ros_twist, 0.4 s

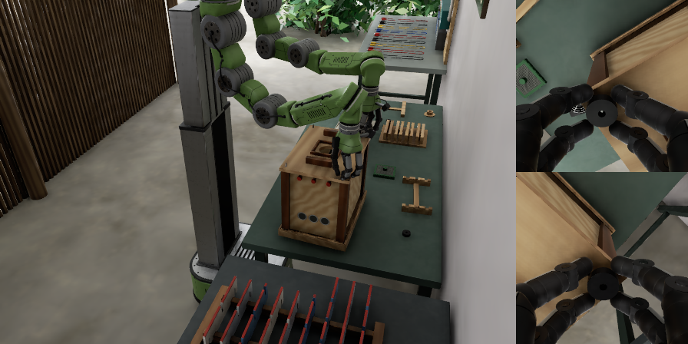R 529 -343 309, 0 0 -100, 66 -75 0, 15, tips 18 -15 147, 18 16 147, -18 15 147, -18 -15 147. L 550 -43 310, 0 1 -100, -59 -81 0, 15, tips 18 15 147, 18 -16 147, -18 -15 147, -18 15 147. Base. Camera 691 -1559 1085, -30 79 -54, 94 33 -4

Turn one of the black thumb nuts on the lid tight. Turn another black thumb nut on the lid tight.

right_twist: {linear: {x: 0.002, y: 0.000, z: 0.002}, angular: {x: 0.00, y: 0.00, z: 2.09}}
right_gripper: {position: 0.014}
right_thumb: {thumb_x: 0.000, thumb_y: 0.000, thumb_z: 0.000}
right_index: {index_x: 0.000, index_y: 0.000, index_z: 0.000}
right_middle: {middle_x: 0.000, middle_y: 0.000, middle_z: 0.000}
right_ring: {ring_x: 0.000, ring_y: 0.000, ring_z: 0.000}
left_twist: {linear: {x: 0.001, y: 0.001, z: -0.001}, angular: {x: 0.01, y: 0.00, z: 2.07}}
left_gripper: {position: 0.014}
left_thumb: {thumb_x: 0.000, thumb_y: 0.000, thumb_z: 0.000}
left_index: {index_x: 0.000, index_y: 0.000, index_z: 0.000}
left_middle: {middle_x: 0.000, middle_y: 0.000, middle_z: 0.000}
left_ring: {ring_x: 0.000, ring_y: 0.000, ring_z: 0.000}
cmd_vel: {linear: {x: 0.000, y: 0.000}, angular: {z: 0.000}}
